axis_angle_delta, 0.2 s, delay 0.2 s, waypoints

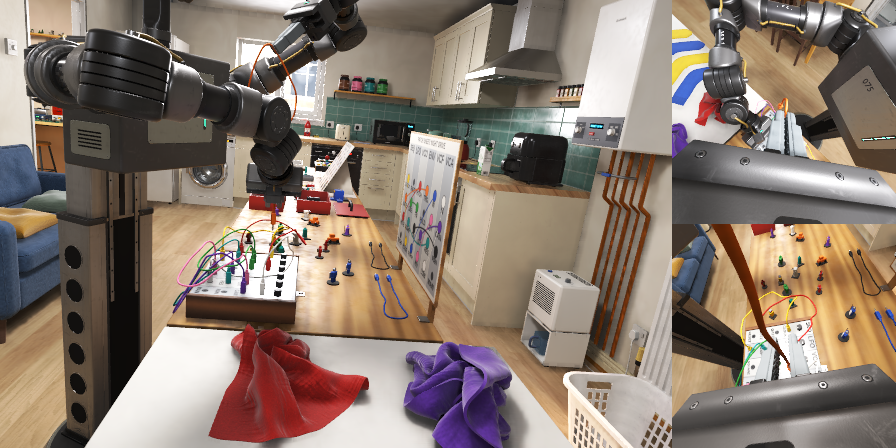R 394 1 1013, -39 68 -62, 87 50 0, 14. L 398 -28 1335, -35 -61 -71, -87 50 0, 3. Base. Camera 908 -865 1215, -37 90 -23, 91 40 10

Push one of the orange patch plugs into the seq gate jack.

right position: 0.1 -0.1 -1.5; rotation: -0.86 -0.51 0.00 13.0
left position: 0.1 0.0 0.0; rotation: 0.40 -0.80 0.45 0.2; gripper: 0.0
base: 0.1 0.0 0.1
